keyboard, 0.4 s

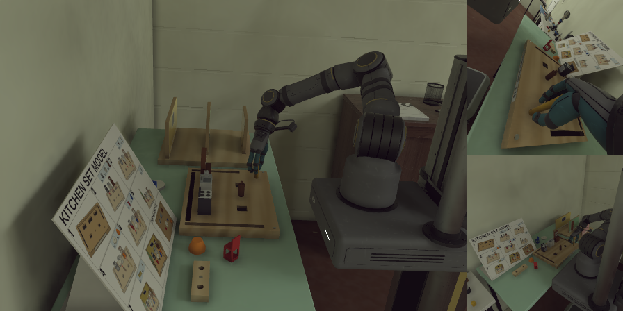R 107 583 1213, -2 100 -4, -47 -5 -88, 21, tips 13 22 104, 18 56 105, 4 56 105. Base. Camera 621, 2 41 91, 100 -6 0

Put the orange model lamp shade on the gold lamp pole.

> a1 r13 thumb -1 0 0
